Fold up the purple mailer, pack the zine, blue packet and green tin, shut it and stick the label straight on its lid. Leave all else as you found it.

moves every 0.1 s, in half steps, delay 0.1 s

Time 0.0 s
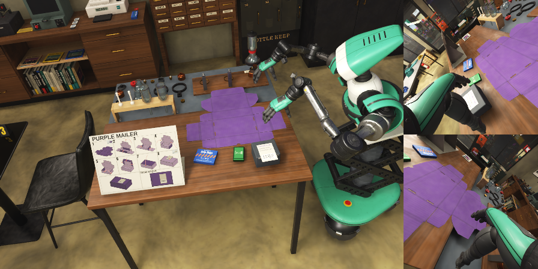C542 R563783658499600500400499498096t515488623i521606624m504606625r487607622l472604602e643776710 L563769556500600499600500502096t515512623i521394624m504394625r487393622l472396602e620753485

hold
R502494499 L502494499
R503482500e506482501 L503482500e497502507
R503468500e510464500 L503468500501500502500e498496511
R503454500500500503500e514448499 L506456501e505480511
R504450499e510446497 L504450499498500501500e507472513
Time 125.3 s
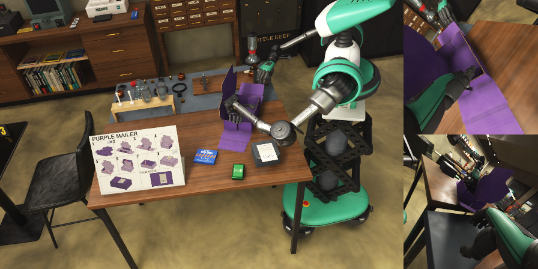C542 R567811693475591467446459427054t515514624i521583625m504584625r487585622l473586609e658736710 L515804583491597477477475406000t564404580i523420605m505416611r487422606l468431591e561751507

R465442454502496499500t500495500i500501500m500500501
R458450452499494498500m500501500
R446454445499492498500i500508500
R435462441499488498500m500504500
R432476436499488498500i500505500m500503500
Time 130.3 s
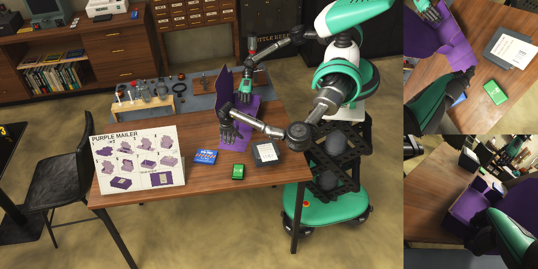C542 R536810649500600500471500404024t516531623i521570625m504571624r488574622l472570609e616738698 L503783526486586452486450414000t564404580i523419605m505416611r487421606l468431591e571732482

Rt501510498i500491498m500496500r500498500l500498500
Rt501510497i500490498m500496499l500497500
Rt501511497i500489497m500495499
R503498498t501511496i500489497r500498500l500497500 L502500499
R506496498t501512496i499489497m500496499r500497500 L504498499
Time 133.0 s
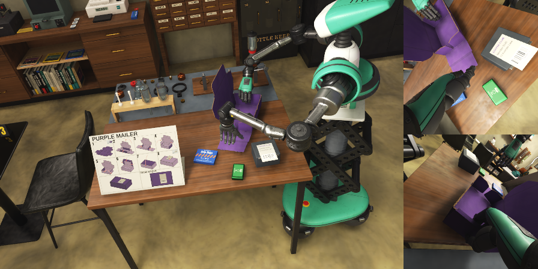C542 R537808649500600500471500404008t516539622i521562625m504562625r488562621l472560609e617737698 L504783526486586451486449415000t564404580i523419605m505416611r487421606l468431591e571732482

R500498500
hold
Rt502521491i499482493r500498500
R499498498
hold
R500496500m500492496r500497499
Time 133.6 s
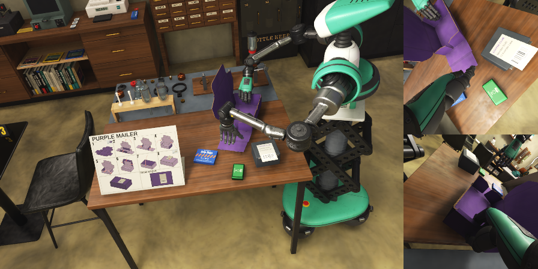C542 R537808648500600500471500404008t516539622i521562625m504562625r488562621l472560609e617737698 L504783526486586451486449415000t564404580i523419605m505416611r487421606l468431591e571732482

hold
hold
hold
hold
R500500500
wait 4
R500498500t501520492
hold
hold
hold
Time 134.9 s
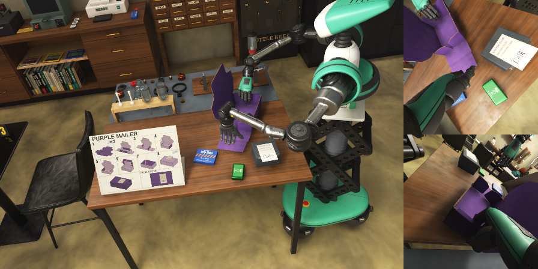C542 R537808649500600500471500404008t516539623i521562625m504562624r487561621l473560609e617737698 L504783526486586451486449415000t564404580i523419605m505416611r487421606l468431591e571732482

R500504500t501516494i500486495m500494497
R500508500t500513496i500487496m500494498
R500512500t500510496m500495498
R502514499t500510497i499488496m501496498r501499500
R502514499t500509497i499489496
R500512500i499490497m500497499
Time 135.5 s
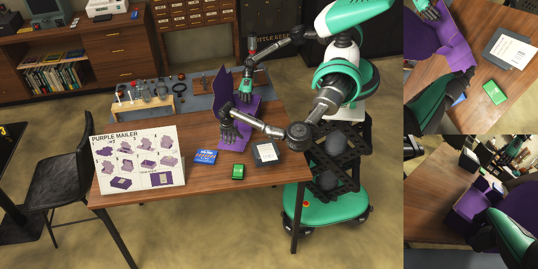C542 R537810649500600500471500404009t515537623i521561625m504561624r488561621l473560609e616738698 L504783526486586451486449415000t564404580i523419605m505416611r487421606l468431591e571732482

R500512500i499491497m500498499
R501514502t500509497
R501516502i500492497
R501516502m500499500
hold
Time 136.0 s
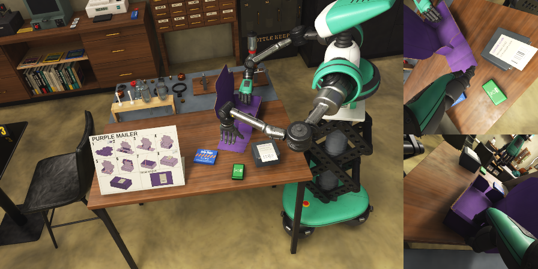C542 R537812648500600500471500404010t515536623i520560625m504561623r488560621l473560609e616739697 L504783526486586451486449415000t564404580i523419605m505416611r487421606l468431591e571732482

R501514502i500494498r499500500
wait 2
Rt501513496i499492498m500498500r500499500
R501510502t502522491i499487495m500496498r500498500
Rt502525489i499486495m500495498
R501508502i500485494m500495498r500497499
R501506502i500485495
Rr501497499
R501504502
hold
R501504502
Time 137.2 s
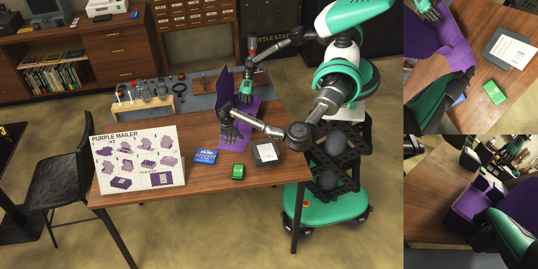C542 R537812648500600500471500404009t515537623i521560625m504561624r488560621l473560609e616739697 L504783526486586451486449415000t564404580i523419605m505416611r487421606l468431591e571732482

hold
R501502502
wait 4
R501500502
hold
R500498500
Re498490501
hold
R500498500
hold
hold
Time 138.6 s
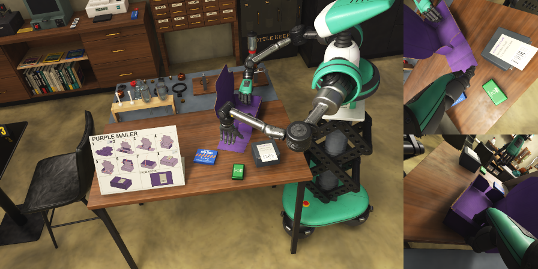C542 R537812649500600500471500404009t515537623i521560625m504561624r488560621l473560609e616738697 L504783526486586451486449415000t564404580i523419605m505416611r487421606l468431591e571732482

R503500500506500515500
R506500498512500531500
R510502497514500537500t503524490i499484494r500496498
R510502497512500538500
R509502499512500538500
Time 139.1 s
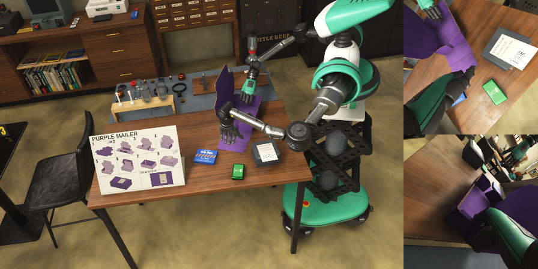C542 R537812648480598508471501404009t516537623i521560625m504560624r488559621l473560609e622737701 L504783526486586451486449415000t564404580i523419605m505416611r487421606l468431591e571732482

R506504498514500537500
R506506498514500537500
R506506498513500535500
R506506498511498529500
R504506499509498523500
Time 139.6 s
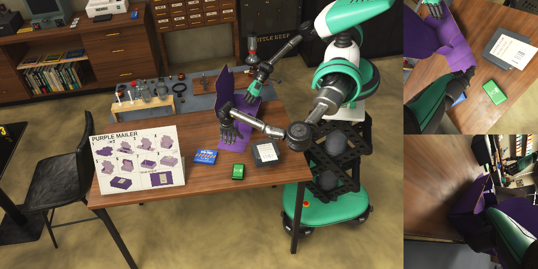C542 R538812648450585518470502405008t516536624i522560625m504560624r488558620l473560609e631737706 L504783526486586451486449415000t564404580i523419605m505416611r487421606l468431591e571732482

R503506500506500515500
hold
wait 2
R500508503
R500512503
R500518503t503525489m501497499r500499500
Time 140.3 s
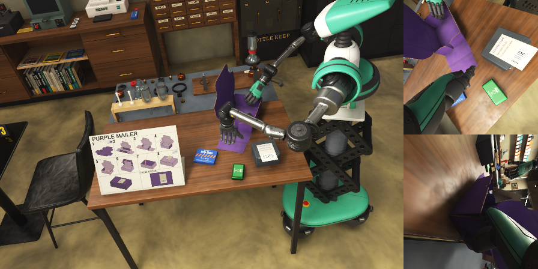C542 R538812648442579520470502405008t516536624i522560625m504559624r488558620l473560609e635740706 L504783526486586451486449415000t564404580i523419605m505416611r487421606l468431591e571732482

R500524503
R500528503
R500532503t504527488i499486495m500496499
R500534503
R500534503
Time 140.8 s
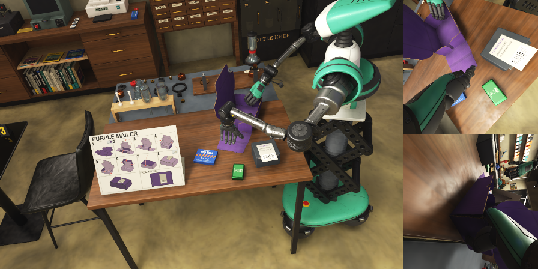C542 R538813648441578520470502405008t514536623i521560625m505559624r488558620l473560609e635740705 L504783526486586451486449415000t564404580i523419605m505416611r487421606l468431591e571732482

R500536503
R498536504
hold
hold
R498534504t506524490i499488496
R499536506t505522491i499489496m500497499
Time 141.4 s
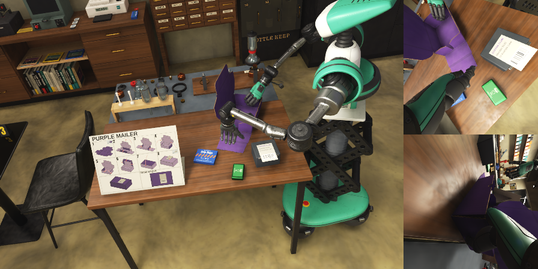C542 R538814648441578520470501405008t512536623i521560625m505559624r488558620l473560609e635741705 L504783526486586451486449415000t564404580i523419605m505416611r487421606l468431591e571732482

R499538506t505521492
Rt506520492i500490497m500498499r500500501
R499536506t506520493i501491497
R499538506t506519493
Rr500498499
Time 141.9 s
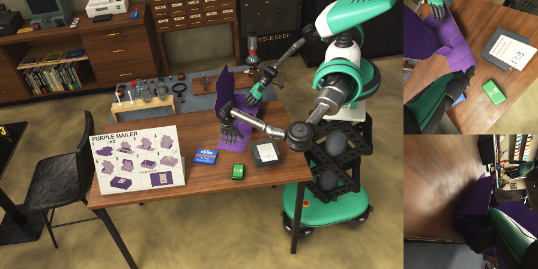C542 R538815648442579519470501405009t511535623i520560624m504559623r488558621l473560609e635741705 L504783526486586451486450415000t564404580i523419605m505416611r487421606l468431591e571732482

R499538506
Rt506519494i500492498m500499500
Rr500499500
hold
hold
R500538507
hold
R501540509
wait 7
Lt502503501i500499502
Lt511521514i499494511m500497503r500499502
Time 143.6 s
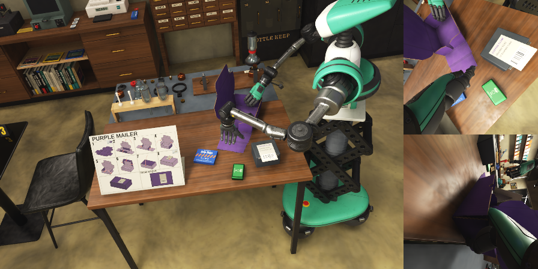C542 R538815647442579519470501405010t511534624i521559624m504559624r487557621l473560609e634741705 L504783526486586451486450415000t564404580i523419605m505416611r487421606l468431591e571732482

Lt506553533i498485518m500490509r500493508l501495506
Lt479580542i498478515m499483512r500482514l502483513
Lt444585529i499483507m499483510r501480512l503470511
Lt451557512i499493501m499491504r501484507l502470502
Lt467530499i500499500m500495502l502484498
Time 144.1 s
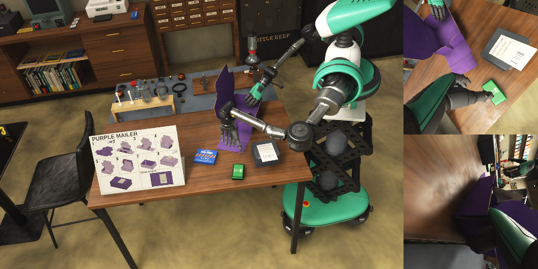C542 R538815647442579519470501405010t511534624i521559624m504559624r487557621l473560609e634741705 L504783526486586451486450415070t550482624i522395624m504399623r487404620l470412605e571732482

Lt487511497r500496501
Lr500497500l501500500
hold
R501538509t507526490i500489496m500497499r500498499 L501500522504498499500t499495501i500509501m500505500r500505500l500503502
R503536508t507529488i499488496m500496499 L510496562510492500500t499489501i500515501m500511500r500511500l500507504
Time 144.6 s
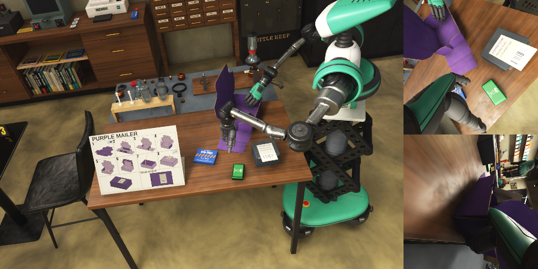C542 R538815647442579519470501405010t511534624i521559624m504559624r487557621l473560609e634741705 L504783526486586451486450415096t516512623i521394624m504394625r488394622l472398603e571732482

R503532508i499487495 L516492594514486499500t499484501i500514501m500512500r500511500l500510505
R503528508 L518490608518484497500t500487500i500512500m500512500r500511500l500509504
R505524506 L521490608518486497500t500488500i500512500m500512500r500511500l500510502
R505522506 L521490605518486497500t500489500m500512500r500511500l500506501
R506518505 L521490605519486499500t500494500m500506500r500510500l500504500
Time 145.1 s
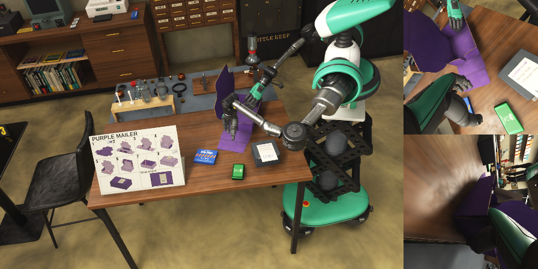C542 R538815647443580520470502405009t510535623i520559624m504559624r487557621l473560609e634741705 L509781548491592461495461408066t515494624i521415626m504411625r488411622l472411609e567736487

R506516505 L523490607519486499500t500496500i500502500m500505500r500505500l500504500
R505514504502500499500 L524496606519486499500t500498500i500503500m500501500r500503500
L525504603517486500500t500489499i499507499m500503499e482520537
L525514603517486500500t500499500i500501500m500501500e485522538
L525518603519486499500i500498500m500502500
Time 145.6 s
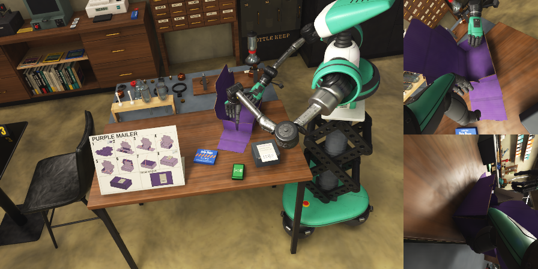C542 R538815648443580520470502405009t511535623i520560625m504559624r487558621l473560609e635741705 L515780576496597475507476403048t515484624i521423625m504419625r488420622l472418609e562742497

L525522603519486499500
L525522603519486499500i500498500
L525522603519486499500
L526522602519486499500
L524530591514486499500
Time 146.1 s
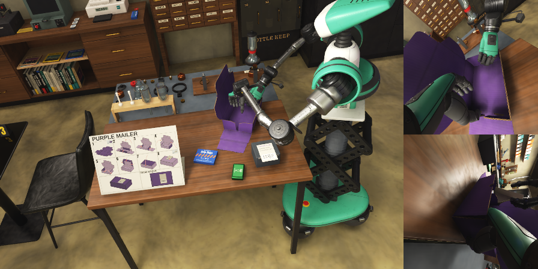C542 R538815648443580520470502405009t511535623i520560625m504559624r487558621l473560609e635741705 L522785603499600491519491402049t515485624i521421625m504421625r488420622l472418609e559750509

L517544569512490499500
L510562542507494500500
L503580518
L500586503
L500582500501500502500
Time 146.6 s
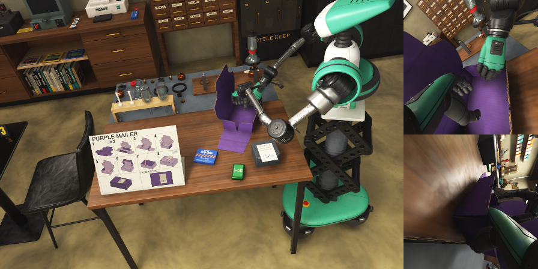C542 R538815648443580520470502405009t511535623i520560625m504559624r487558621l473560609e635741705 L526798619501600499527499404050t515485624i521421625m504421625r488420622l472418609e562758519

L502572499
L500558500
L500540500
L500520500
hold
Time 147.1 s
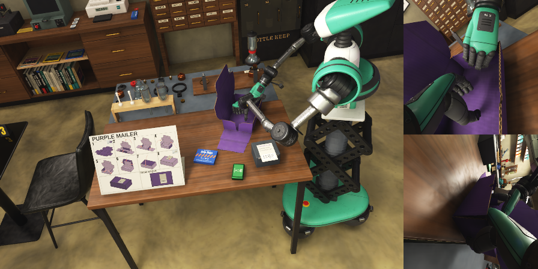C542 R538815648443580520470502405009t511535623i520560625m504559624r487558621l473560609e635741705 L526815619500600500527500404050t515485624i521421625m504421625r488420622l472418609e565763520

hold
L500500500
L500506500
L500512500
L501516502
L502520499
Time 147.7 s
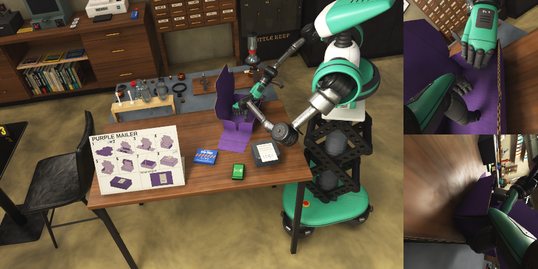C542 R538815648443579520470502405009t511535623i520560625m504559624r487558621l473560609e635741705 L525816619500600500527500404050t515486624i521421625m504421625r488420622l472418609e566763520

R505514504 L502526499
L500532497
L502536496
L501538494t500497501
Lt500496501m499498501
